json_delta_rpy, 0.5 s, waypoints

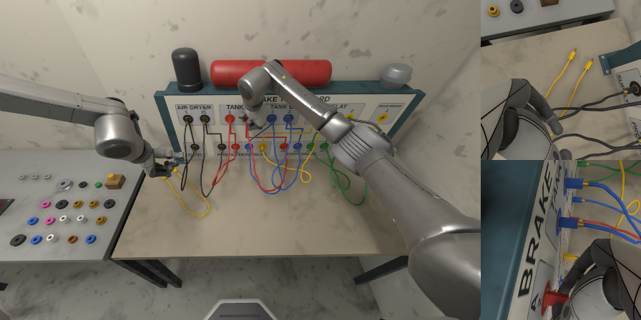R 767 -29 252, 53 51 -68, -11 -76 -65, 0, tips 18 40 121, 19 64 122, 7 49 68, -11 46 60. L 553 201 242, 44 -71 -56, 0 -62 78, 10, tips 17 -32 122, 18 -70 124, 7 -47 80, -11 -43 71. Base. Head -1 47. Camera 131 1 704, 68 -1 -73, -1 -100 0

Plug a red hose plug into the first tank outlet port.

{"right": {"position": {"x": -0.1, "y": -1.3, "z": -1.4}, "rotation": {"roll": 0.0, "pitch": 0.2, "yaw": 0.0}, "grip": 0.02, "thumb": {"thumb_x": -0.3, "thumb_y": -1.6, "thumb_z": -0.7}, "index": {"index_x": -0.3, "index_y": 0.7, "index_z": 0.4}, "middle": {"middle_x": 0.0, "middle_y": -0.2, "middle_z": 0.2}, "ring": {"ring_x": 0.0, "ring_y": 0.4, "ring_z": 0.3}}, "left": {"position": {"x": 2.0, "y": -0.2, "z": -1.1}, "rotation": {"roll": 0.0, "pitch": 0.1, "yaw": 0.0}, "thumb": {"thumb_x": -0.1, "thumb_y": -0.2, "thumb_z": -0.1}, "index": {"index_x": 0.0, "index_y": 0.3, "index_z": -0.1}, "middle": {"middle_x": 0.0, "middle_y": -0.2, "middle_z": 0.0}, "ring": {"ring_x": 0.0, "ring_y": -0.1, "ring_z": -0.4}}, "base": {"forward": 0.6, "left": 0.0, "turn_left": 0.0}}
